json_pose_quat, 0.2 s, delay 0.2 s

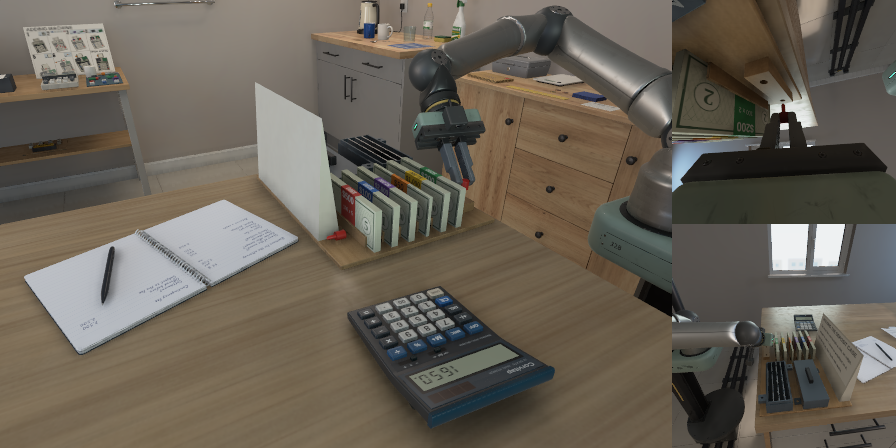R 433 -140 60, 18 75 -64, -97 24 0, 12. Base. Camera 913 376 350, -37 -79 -49, -90 44 -1
{"arm": {"position": [0.433, -0.140, 0.060], "rotation": [0.332, -0.558, 0.713, 0.263], "gripper": 0.012}, "base": [0.000, 0.000, 0.000]}

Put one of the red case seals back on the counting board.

{"arm": {"position": [0.433, -0.139, 0.054], "rotation": [0.332, -0.559, 0.713, 0.263], "gripper": 0.000}}
